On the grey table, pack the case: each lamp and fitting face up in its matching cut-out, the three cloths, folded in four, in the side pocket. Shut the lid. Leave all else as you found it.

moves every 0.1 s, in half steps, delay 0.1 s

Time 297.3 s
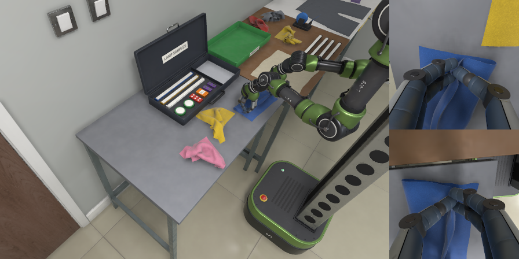C550 R616727515503600497578496438000t500494645i512503646m488504647e710654480 L576729480503600498421503562000t500507645i512497647m488496647e629655396

R511518488 L508510491
R508512491 L507506494
hold
hold
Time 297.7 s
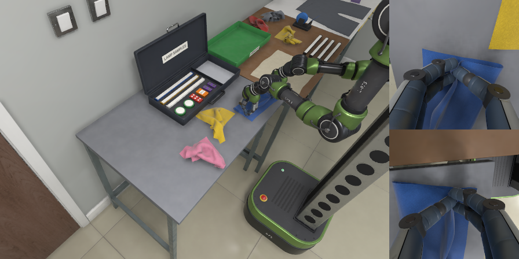C550 R618730513503600497578496438000t500494645i512503646m488504647e711654480 L577730479503600498421503562000t500507645i512497647m488496647e629655395

R502500499
hold
hold
hold
hold
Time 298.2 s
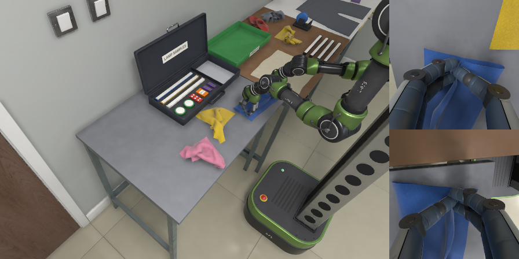C550 R618730513503600497578496438000t500494645i512503646m488504647e711654480 L577730479503600498421503562000t500507645i512497647m488496647e629655395

hold
L501498498
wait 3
Rt500518489i500486492m500484491 Lt500492497i500506497m500506497
Rt500504496i500500498m500499497 Lt500503499i500495499m500495499
R501500498t500486500i500512500m500515500 Lt500515501i500485500m500484500
Rt500484501i500517500m500521500 Lt500519501i500479500m500482500
Rt500478502i500523501m500521501 L503498497t500516501m500483501
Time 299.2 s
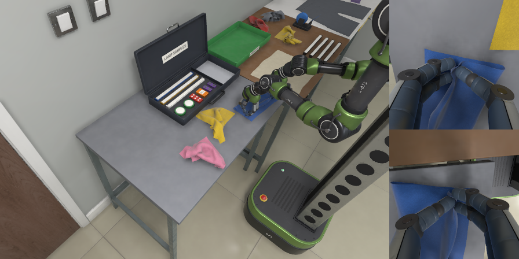C550 R618730513503600497578496438011t500485644i512511646m488514646e711654480 L577730479503600498421503562017t500518646i512485647m488484646e629655395

Rt500488501i500515501m500511500 Lt500508500
Rt500495500i500507500m500504500 Lm500496500
Ri500501500 L502500499
R503498497 L502500499
L503500497
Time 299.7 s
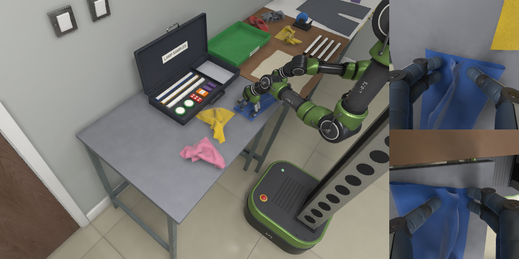C550 R618730513503600497578496438034t500473645i512525646m488525646e711654480 L577730479503600498421503562034t500526646i512475647m488475647e629655395

R505498496 L505498496
R507498494 L507498494
R508498493 L507498494
R507498494 L508500493500502500500
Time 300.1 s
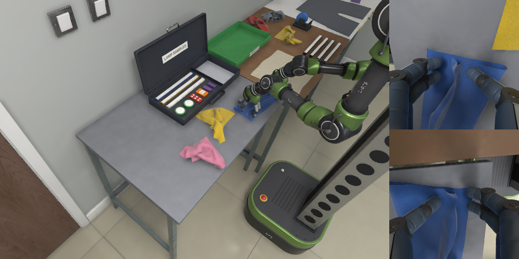C550 R619730512503600497578496438034t500474645i512525646m488525646e712654480 L578730478503600498421503562034t500526646i512475647m488476647e630655394

R507500494 L507500494
R507500494 L507500494
R507498494502500499500 L507498494
R507498496 L507498494
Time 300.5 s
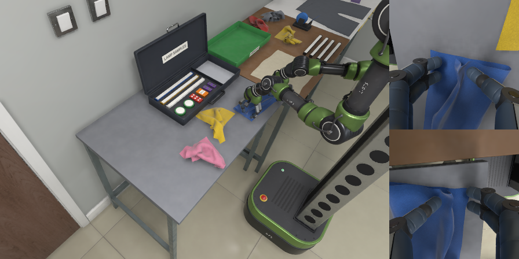C550 R620730512503600498578496438034t500474645i512525646m488525646e713654480 L579730477503600498422503562034t500526646i512475647m488476647e630655393

R505498496 L507498494
hold
R503498497
hold
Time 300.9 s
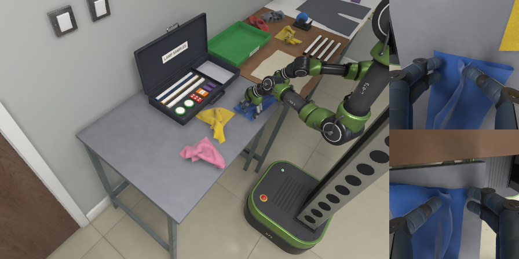C550 R620730511503600498578497438034t500474645i512525646m488525646e714654480 L580730477503600498422503562034t500526646i512475647m488476647e631655392

hold
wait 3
R500498500503500503500 L500498500501500504500
R496498501505500509500 L497496503505500509500
R493496504510500514500 L493496506510500514500
